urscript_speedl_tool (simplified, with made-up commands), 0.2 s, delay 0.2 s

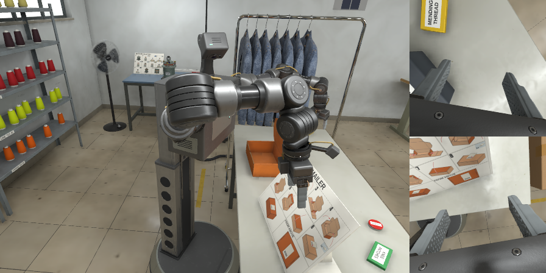R 264 453 559, 18 98 0, -3 0 -100, 82. L 752 669 1507, 24 95 19, 59 1 -81, 74. Base. Camera 795, 1 45 89, 100 -2 0

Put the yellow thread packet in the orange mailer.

right: speedl(in_tool([0.000, 0.000, 0.000, 0.00, 0.00, 0.00]), a=5)
right: rq_move(65)
left: speedl(in_tool([0.094, -0.196, 0.138, 0.02, 0.04, -0.16]), a=5)
left: rq_move(84)
set_base([0.000, 0.000, 0.00])
